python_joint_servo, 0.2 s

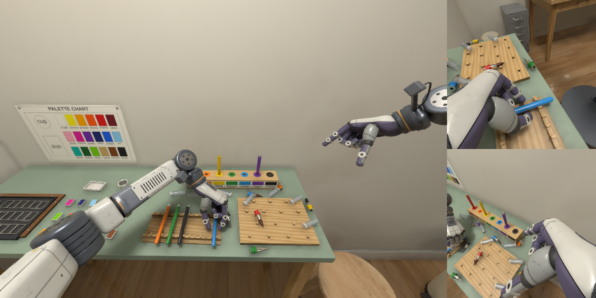R joints 90 65 -75 76 122 -73 7, 587 -330 260, -26 56 -79, 95 31 -9, 72, tips 15 -12 123, 15 106 124, 6 44 74, -10 40 66, -21 39 60. L joints 62 20 -62 67 105 -90 -40, 506 33 32, -50 1 -87, 2 100 0, 11, tips 15 -29 124, 15 -65 126, 6 -43 74, -10 -40 66, -21 -40 59. Torso joints 627. Base. Camera 139 1 559, 84 1 -55, 1 -100 0
right.servo_j([1.578, 1.127, -1.311, 1.330, 2.122, -1.275, 0.123])
right.gripper.move(0.072)
right.move_thumb(0.015, -0.012, 0.123)
right.move_index(0.015, 0.106, 0.124)
right.move_middle(0.006, 0.044, 0.074)
right.move_ring(-0.010, 0.040, 0.066)
right.move_little(-0.021, 0.039, 0.060)
left.servo_j([1.074, 0.348, -1.083, 1.172, 1.828, -1.568, -0.698])
left.gripper.move(0.011)
left.move_thumb(0.015, -0.029, 0.124)
left.move_index(0.015, -0.065, 0.126)
left.move_middle(0.006, -0.043, 0.074)
left.move_ring(-0.010, -0.040, 0.066)
left.move_little(-0.021, -0.040, 0.059)
torso.move(0.627)
base.move(0.000, 0.000, 0.000)

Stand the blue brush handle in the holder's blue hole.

right.move_middle(0.006, 0.043, 0.075)
left.servo_j([1.068, 0.346, -1.085, 1.166, 1.823, -1.563, -0.708])
left.gripper.move(0.003)
left.move_thumb(0.015, -0.034, 0.124)
left.move_index(0.016, -0.060, 0.126)
left.move_middle(0.006, -0.044, 0.074)
left.move_little(-0.022, -0.040, 0.058)
